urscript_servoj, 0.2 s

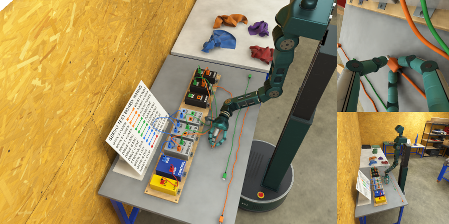R joints -22 -9 70 101 -68 60, 273 293 20, 3 75 -67, -3 -67 -75, 23, tips 0 -21 152, 17 10 152, -17 10 152. Torso joints 806. Base. Camera 5 1258 1556, 31 -54 -78, -90 -44 -5
servoj([-0.3823, -0.1486, 1.2194, 1.7575, -1.1826, 1.0390])
rq_move(214)
set_thumb([0.000, -0.021, 0.152])
set_index([0.017, 0.010, 0.152])
set_middle([-0.017, 0.010, 0.152])
set_torso([0.806])
set_base([0.000, 0.000, 0.0000])

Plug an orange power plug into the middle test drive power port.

servoj([-0.3846, -0.1427, 1.2011, 1.7627, -1.1827, 1.0260])
rq_move(255)
set_thumb([0.000, -0.009, 0.147])
set_index([0.003, 0.002, 0.144])
set_middle([-0.002, 0.001, 0.144])
set_base([0.000, 0.000, 0.0003])
